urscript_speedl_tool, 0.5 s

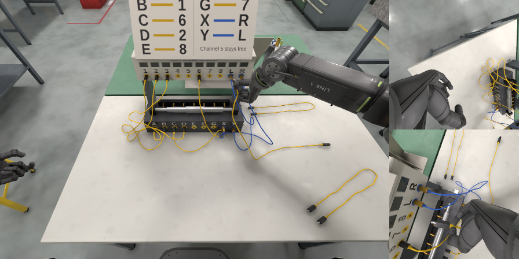R 142 427 499, -75 48 46, 54 84 -1, 0, tips 13 30 90, 16 42 91, 5 38 52, -9 36 47, -18 35 42. L -439 437 232, 92 16 36, 17 -98 0, 23, tips 14 -15 91, 14 -64 92, 6 -37 62, -8 -34 55, -18 -33 50. Base. Head 0 53. Camera 675, 0 80 61, 100 0 0

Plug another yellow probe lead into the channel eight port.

speedl(in_tool([0.058, 0.038, 0.120, 0.24, -0.03, 0.10]), a=5) # right
rq_move(253) # right
set_thumb([0.000, 0.000, 0.000]) # right
set_index([0.000, 0.000, 0.000]) # right
set_middle([0.000, 0.000, 0.000]) # right
set_ring([0.000, 0.000, 0.000]) # right
set_little([0.000, 0.000, 0.000]) # right
speedl(in_tool([0.000, 0.000, -0.001, 0.00, 0.00, 0.00]), a=5) # left
rq_move(180) # left
set_thumb([0.000, 0.000, 0.000]) # left
set_index([0.000, 0.000, 0.000]) # left
set_middle([0.000, 0.000, 0.000]) # left
set_ring([0.000, 0.000, 0.000]) # left
set_little([0.000, 0.000, 0.000]) # left
set_base([0.000, 0.000, 0.000])
set_head([0.00, 0.00])
